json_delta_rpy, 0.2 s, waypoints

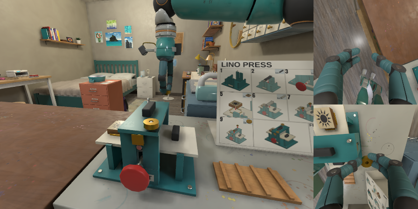R 539 -284 180, -1 1 -100, 73 -68 -2, 15, tips 0 -16 143, 12 13 145, -12 20 147. L 425 280 219, 38 17 -91, 41 -91 0, 27, tips 0 22 146, 12 -21 147, -12 -21 147. Base. Head -31 19. Camera 188 -47 269, 82 -48 -32, -51 -86 0

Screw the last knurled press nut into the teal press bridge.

{"right": {"position": {"x": 0.8, "y": 30.8, "z": 11.0}, "rotation": {"roll": 0.0, "pitch": 0.0, "yaw": 14.0}, "grip": 0.01, "thumb": {"thumb_x": 0.0, "thumb_y": 29.0, "thumb_z": -16.0}, "index": {"index_x": 0.0, "index_y": -18.0, "index_z": -8.0}, "middle": {"middle_x": 0.0, "middle_y": -32.4, "middle_z": -15.2}}, "left": {"position": {"x": -0.1, "y": -0.1, "z": 0.0}, "thumb": {"thumb_x": 0.0, "thumb_y": -0.6, "thumb_z": -0.4}, "index": {"index_x": 0.0, "index_y": -0.1, "index_z": -0.1}, "middle": {"middle_x": 0.0, "middle_y": 0.4, "middle_z": -0.4}}, "base": {"forward": -0.1, "left": 0.1, "turn_left": 0.0}, "head": {"pan": 0.1, "tilt": 0.0}}
